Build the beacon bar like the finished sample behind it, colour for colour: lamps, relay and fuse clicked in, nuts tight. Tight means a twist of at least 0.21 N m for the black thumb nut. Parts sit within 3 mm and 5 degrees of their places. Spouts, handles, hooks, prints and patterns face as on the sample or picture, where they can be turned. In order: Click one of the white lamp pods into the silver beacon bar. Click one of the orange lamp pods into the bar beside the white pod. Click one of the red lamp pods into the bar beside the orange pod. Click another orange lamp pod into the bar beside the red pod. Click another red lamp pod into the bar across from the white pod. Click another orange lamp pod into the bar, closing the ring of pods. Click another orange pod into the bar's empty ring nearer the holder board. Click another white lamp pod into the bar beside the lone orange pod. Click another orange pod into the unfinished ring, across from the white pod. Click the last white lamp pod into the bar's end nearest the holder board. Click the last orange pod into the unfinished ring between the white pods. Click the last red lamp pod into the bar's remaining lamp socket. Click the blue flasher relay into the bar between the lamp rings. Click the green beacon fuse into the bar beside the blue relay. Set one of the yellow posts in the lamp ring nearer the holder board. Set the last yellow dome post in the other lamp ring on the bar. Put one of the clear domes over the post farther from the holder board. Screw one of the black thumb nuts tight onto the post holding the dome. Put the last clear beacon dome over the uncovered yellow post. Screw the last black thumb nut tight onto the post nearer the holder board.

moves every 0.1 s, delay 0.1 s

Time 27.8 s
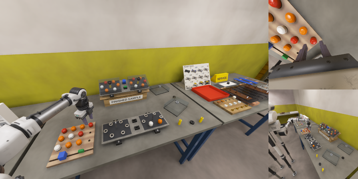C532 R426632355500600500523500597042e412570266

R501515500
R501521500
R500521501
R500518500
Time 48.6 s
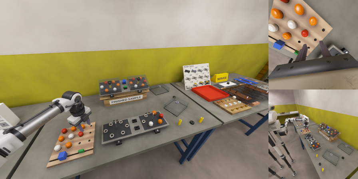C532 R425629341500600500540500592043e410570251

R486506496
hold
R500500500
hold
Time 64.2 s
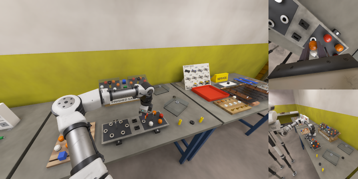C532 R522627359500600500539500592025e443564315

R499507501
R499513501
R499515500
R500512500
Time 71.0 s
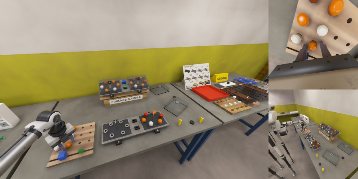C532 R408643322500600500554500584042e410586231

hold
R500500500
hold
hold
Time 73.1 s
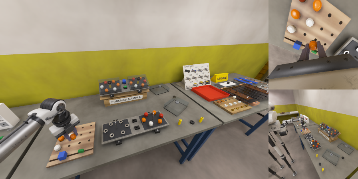C532 R420626326499600500554500584026e410577236

R551483518e500487531
R552485518e501488534
R552487518e503488537
R552488518e505487539
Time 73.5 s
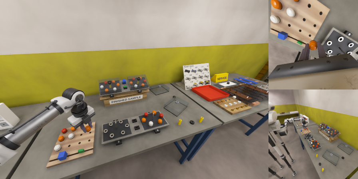C532 R441619333499600500554500584026e410572249

R552490518e507487540
R552492518e509488541
R553495519e512489544
R553498519e515491546
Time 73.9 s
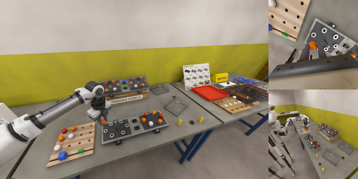C532 R462615340499600500554500584026e412566265

R552503519e517494546
R550510517e517499543
R542520515e516503537
R532527511e512507528
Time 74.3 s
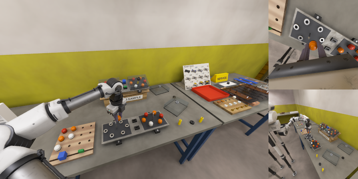C532 R483616347499600500554501584026e419564284

R519528507
R509524503
R502514501
R500505500
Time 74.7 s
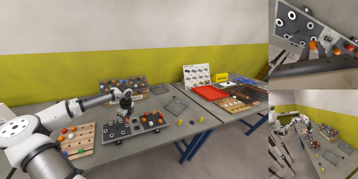C532 R492626350500600500554501584026e423567292

hold
hold
hold
R499506501
R499512501
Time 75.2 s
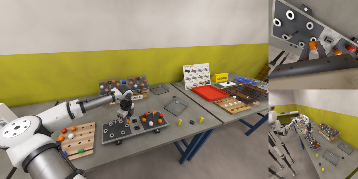C532 R492627350500600500554500584026e423568293

R500514501
R500511501
R500510500
R500511500
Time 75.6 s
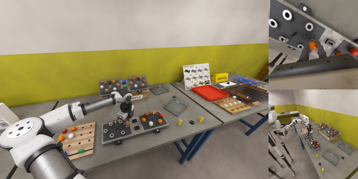C532 R492633351500600500554500584026e422571293

R500514500
R500516500e498507500
R500516500e499504500
R500517500
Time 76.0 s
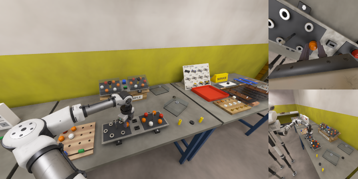C532 R492636351500600500554500584026e422573294

R499509500
R499500500
R500498500
hold
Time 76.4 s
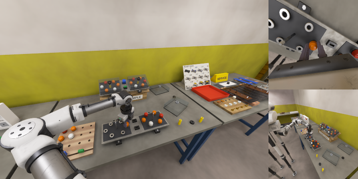C532 R492635350500600500554500584026e422571293

hold
R500499500500500500516
R499500500
hold
hold
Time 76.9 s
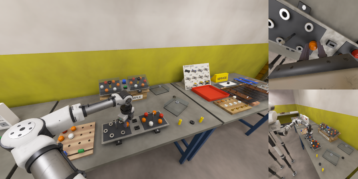C532 R492635351500600500554500584027e422572293

hold
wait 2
R501491500
R500481500
R496468499
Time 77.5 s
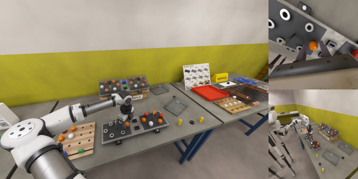C532 R492634351500600500554500584042e422571293

R490460498e497481488
R478459496e493480479
R467465494e489486472
R455477492e485495465
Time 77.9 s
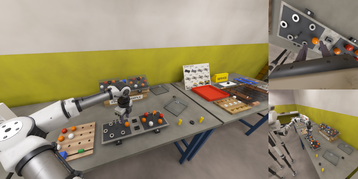C532 R488620350500600500554500584042e421565289

R450488490e484502462
R446497490e484507461
R446503490e486511463
R445508490e488512464
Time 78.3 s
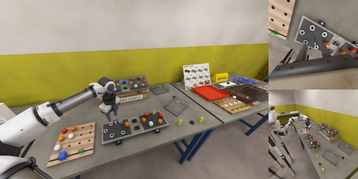C532 R469614346500600501554500584042e415565274

R446511489e491510466
R446513490e492512467
R447514490e494512471
R447515490e495513473
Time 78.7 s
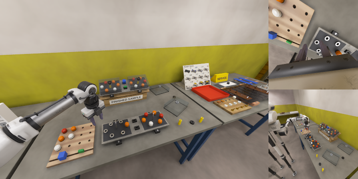C532 R447617342500600500554500584042e411570260

R447515490e497511478
R447515490e498510480
R448516490e498511481
R450516490e499509485
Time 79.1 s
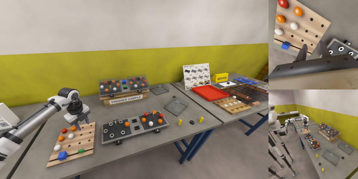C532 R425623338500600500554500584042e409575250

R454516491
R464515493499500500500
R476512496
R488508498
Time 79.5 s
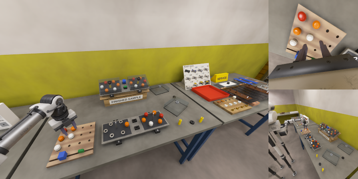C532 R407630335501600500554499584042e409579245

hold
hold
hold
hold
R501507500
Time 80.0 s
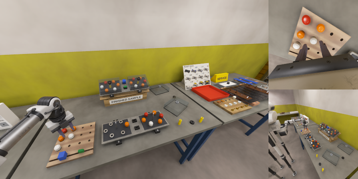C532 R404632334500600500554500584042e409580244

R501515501
R501521501
R501521501
R500518500e500505498
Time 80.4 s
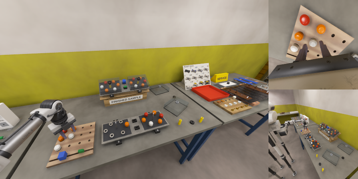C532 R404638335500600500554500584042e409583244

R500513500e500503498
R500506500
hold
hold
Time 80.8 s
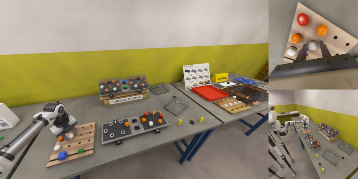C532 R404642335500600500554500584042e409585244

R500500500500500500477
hold
hold
hold
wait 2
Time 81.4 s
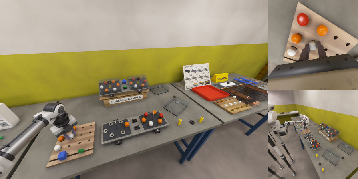C532 R404642335500600500554500584027e409585244

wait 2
R500491500500500500490
R502481500
R511470500
R523465501e501481501
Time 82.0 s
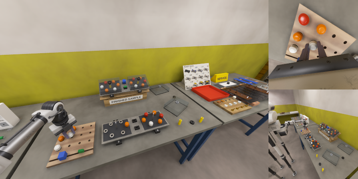C532 R405638335500600500554500584027e409583244

R537466502e501481502
R546471502e501484504
R552478502500500500500e501487507
R555483502e501489511
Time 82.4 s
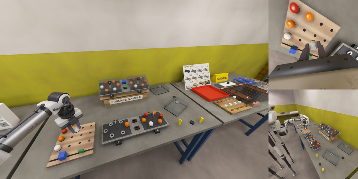C532 R420625335500600500554500584026e409577245

R556486503e502488517
R556488503e502489519
R557490503e503490523
R557492503e503490524
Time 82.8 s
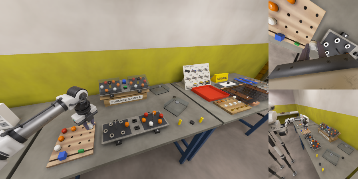C532 R443619336499600500554500584026e410572251

R557494503e505490529
R557495502e507489532
R557499502e508491534
R556504502e510492536
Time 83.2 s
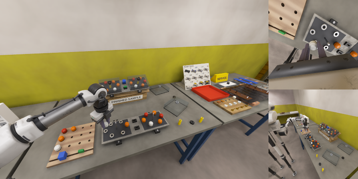C532 R466617337499600500554501584026e412567263

R550513503
R541520502
R526523501501500499500
R513521500
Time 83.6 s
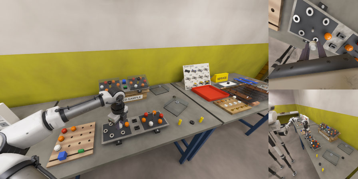C532 R485623337499600499554501584026e416566277

R504513501
hold
hold
hold
R500506500
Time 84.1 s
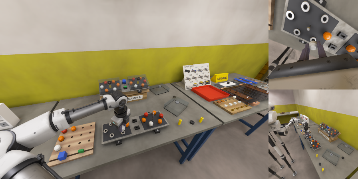C532 R487627338500600500554500584026e416568280

R500512501
R500514500
R499511500
R500510500
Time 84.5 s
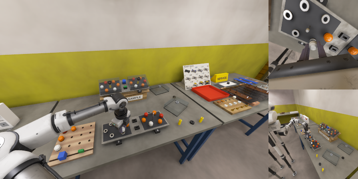C532 R486631338500600500554500584026e416570280

R500511500e500502501
R500514500
R500516500
R500516500
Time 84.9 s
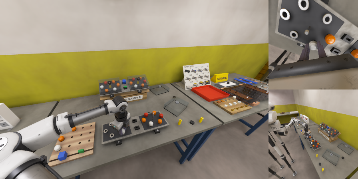C532 R486636338500600500554500584026e416572281

R500517500
R500509500
R500501500
R500499500
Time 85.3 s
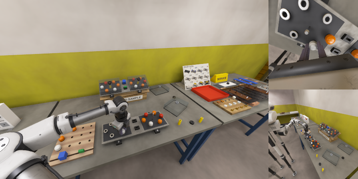C532 R486636338500600501554500584026e416572281

hold
hold
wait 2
R500499500499500499516
hold
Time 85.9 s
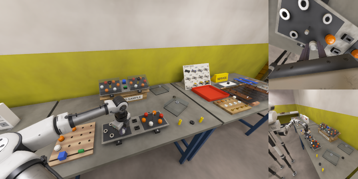C532 R486635338500600500554500584026e416572281

hold
hold
hold
hold
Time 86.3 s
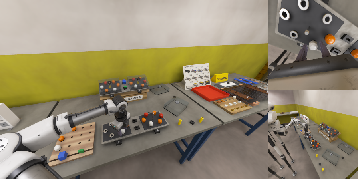C532 R486635338501600500554500584042e416573281

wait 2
R500491500
R499479500e501487497
R493466501
R484460501
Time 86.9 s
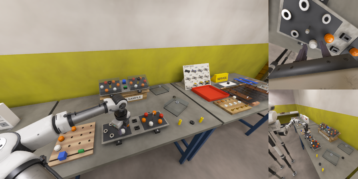C532 R486632338501600500554500584042e416571280

R469466503
R455478505
R445491506500500501500e491502469
R441498507e492505471
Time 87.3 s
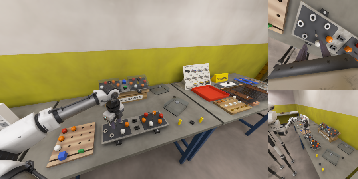C532 R475618339501600500554500584042e414567272

R441503506e493507473
R441504506e494509477
R441504506e495509480
R441504507e497506486
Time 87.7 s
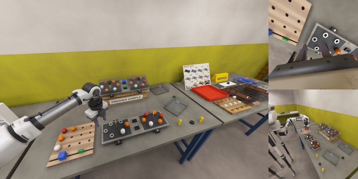C532 R452618342500600500554500584042e411569261

R441505507e498505490
R441506507
R441508506
R442511506
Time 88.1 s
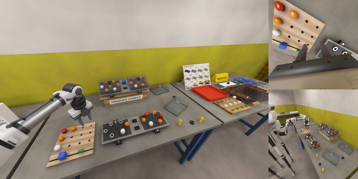C532 R428620345501600500554500584042e410572256

R445516506e499509502
R451520506e500507504
R466522504
R481520503
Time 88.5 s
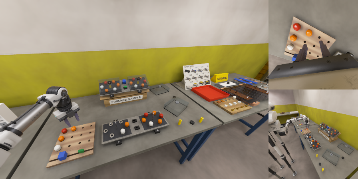C532 R405626347501600500554500584042e409576257

R493513502
hold
hold
hold
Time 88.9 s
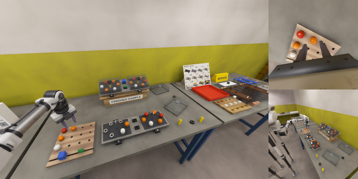C532 R400631348500600500554500584042e409578258

hold
R500508500
R500516501
R500521500
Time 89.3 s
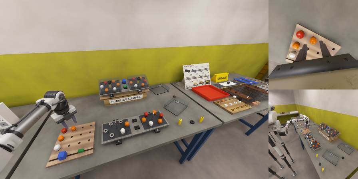C532 R400633348500600501554500584042e409579258

R500521500
R500518500
R500513500
R500507500
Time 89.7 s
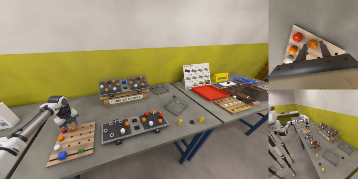C532 R400641348500600501554500584042e409583257

hold
hold
R500500500500500500477
hold
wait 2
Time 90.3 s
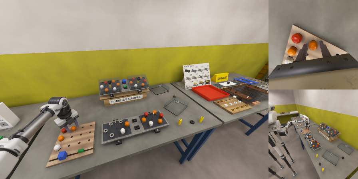C532 R400642348500600500554500584041e409585257

hold
hold
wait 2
R501491500500500500490e500492502
R503483501e500488502
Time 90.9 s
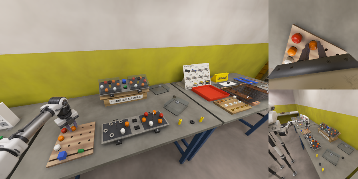C532 R400642348500600500554500584027e409585257

R515477502e501486502
R529479504e501489503
R543483506e502490507
R551485508
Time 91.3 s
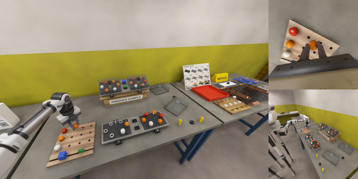C532 R408634349500600501554500584026e409581258

R556491507
R557492508
R557493507e504493520
R557494507e505492522
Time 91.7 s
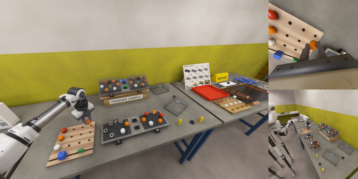C532 R430629352500600500554500584026e410577263

R557494507e506493524
R558495508e508495528
R557494508e510493530
R557494508e512493532
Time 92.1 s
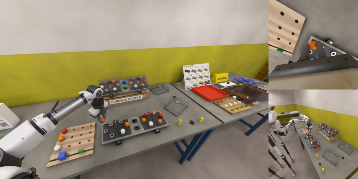C532 R454628355500600500554500584026e413575272

R555496507
R552498507
R541501505
R528503504
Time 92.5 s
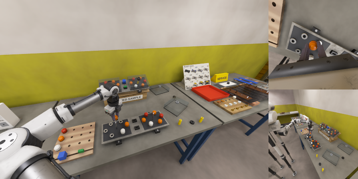C532 R475626357500600500554500584026e418573285

R514503502
hold
hold
hold
R499506501e499501499
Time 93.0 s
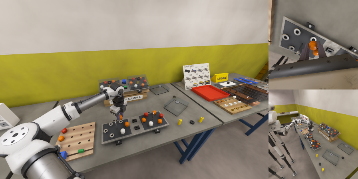C532 R480627358500600500554500584026e420574290

R499512502e500503501
R499514502e499505500
R500512501e499506500
R500511500e500505501
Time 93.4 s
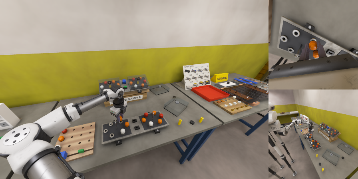C532 R480631358500600500554500584026e420575291

R500511500
R500514500
R500516500
R500516500
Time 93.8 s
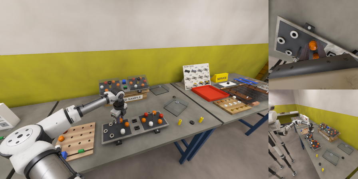C532 R480635359500600500554500584026e420577291

R500518500
R500510500
R500501500
R500498500
